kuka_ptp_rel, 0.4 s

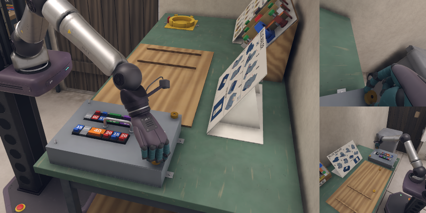R joints 34 52 10 62 -27 32 29, 681 -344 90, 0 1 -100, 76 -65 -1, 2, tips 1 34 124, 28 56 125, 7 45 70, -10 41 62, -22 41 56. Torso joints 670. Base. Camera 845 -919 672, -21 80 -56, 96 26 1

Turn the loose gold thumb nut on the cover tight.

GRIP(0.0)
SET_thumb({thumb_x 6.1, thumb_y -1.3, thumb_z -1.5})
SET_index({index_x -1.0, index_y 1.1, index_z -0.5})
